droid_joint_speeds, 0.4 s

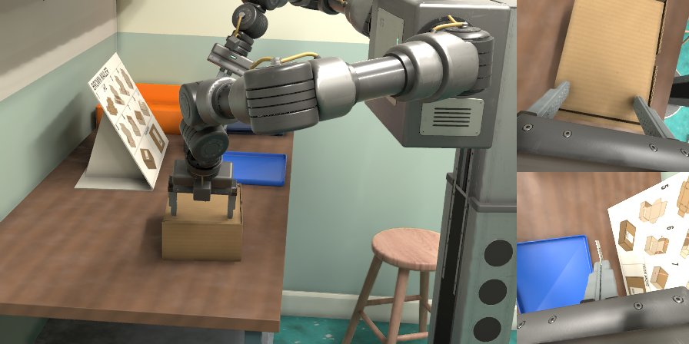R joints 108 76 -104 128 -64 -6 53, 470 -388 211, 43 23 -88, 90 -7 42, 0. L joints 86 35 -102 105 -50 4 66, 503 113 94, 0 -48 -88, -100 5 -3, 100. Torso joints 743. Base. Camera 521 1539 653, -8 -94 -32, -100 8 4

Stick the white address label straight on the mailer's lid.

[-0.08, -0.71, 0.08, -0.02, -0.06, -0.01, 0.65, 1.00, 0.00, 0.00, 0.00, 0.00, 0.00, 0.00, 0.00, 0.09, 0.001, 0.000, 0.000, 0.000]
